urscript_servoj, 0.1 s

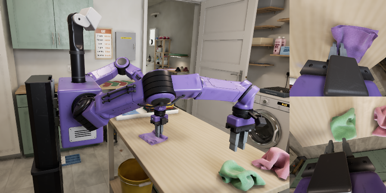R joints 132 45 31 64 -23 -97 -61, 582 -455 998, 0 0 -100, 100 4 0, 30. L joints 118 8 49 92 -40 -66 4, 484 13 855, 1 0 -100, -98 -20 -1, 11. Torso joints 697. Base. Camera -8 -959 1357, 37 90 -24, 93 -37 2
servoj([2.3059, 0.7795, 0.5375, 1.1246, -0.4038, -1.7017, -1.0662]) # right
rq_move(173) # right
servoj([2.0681, 0.1323, 0.8540, 1.6126, -0.6957, -1.1519, 0.0691]) # left
rq_move(225) # left
set_torso([0.697])
set_base([0.000, 0.000, 0.0000])

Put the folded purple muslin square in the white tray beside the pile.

servoj([2.3035, 0.7778, 0.5384, 1.1208, -0.4021, -1.7028, -1.0673]) # right
servoj([2.0679, 0.1301, 0.8499, 1.6213, -0.7028, -1.1407, 0.0739]) # left
rq_move(241) # left
set_base([0.000, 0.000, 0.0004])
